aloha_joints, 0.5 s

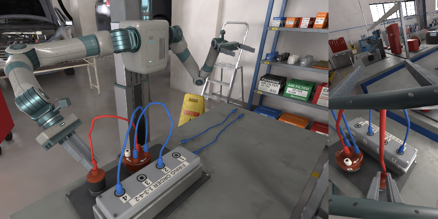R joints 103 110 -114 97 114 -47 -49, 425 -691 139, 60 24 -76, 38 -92 1, 16. L joints 13 31 19 144 -119 68 -4, 553 269 379, 85 -52 -7, -52 -85 -10, 128. Torso joints 733. Base. Camera 913 -937 573, -55 71 -44, 79 62 1
[0.225, 0.545, 0.334, 2.510, -2.071, 1.179, -0.075, 1.00, 1.791, 1.928, -1.993, 1.687, 1.989, -0.822, -0.860, 0.13, 0.733, 0.000, 0.000, 0.000]

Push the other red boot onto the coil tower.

[0.223, 0.546, 0.336, 2.511, -2.069, 1.178, -0.075, 1.00, 1.791, 1.927, -1.993, 1.685, 1.991, -0.824, -0.862, 0.23, 0.733, 0.000, 0.000, 0.000]
